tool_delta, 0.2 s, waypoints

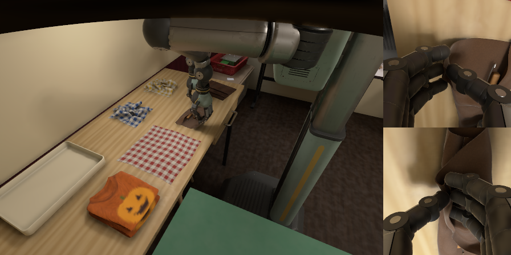R 28 634 981, 6 100 -3, 89 -7 -45, 0, tips 0 -6 142, 23 7 145, 0 11 147, -23 7 145. L 47 606 795, -1 100 1, -89 -1 46, 1, tips 0 8 142, 23 -6 144, 0 -10 146, -23 -5 144. Base. Camera 1446, 0 64 77, 100 -1 0

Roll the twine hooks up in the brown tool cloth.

R501505492502500500500t500504498i500499500m500493498r500499500 L500500500500500500499t500495498i500500500m500505498r500500500 B500500500
